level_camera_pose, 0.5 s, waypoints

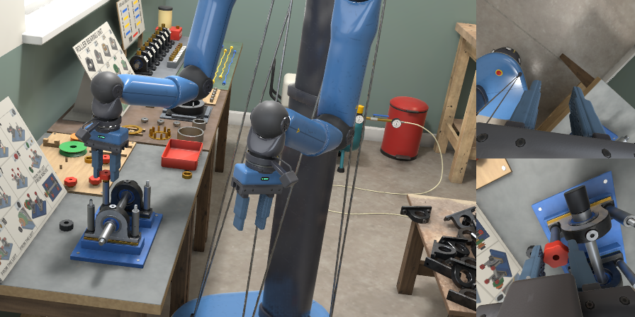R -262 702 1399, 0 100 0, 96 0 -28, 35. L 85 653 1133, -8 99 -11, -90 -12 -42, 40. Base. Camera 832, 4 41 91, 100 -9 0
R435675600500600500596500472035 L521663533492599489410488458040 B500500500

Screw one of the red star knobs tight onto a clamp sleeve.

R435675600500600500582500557045
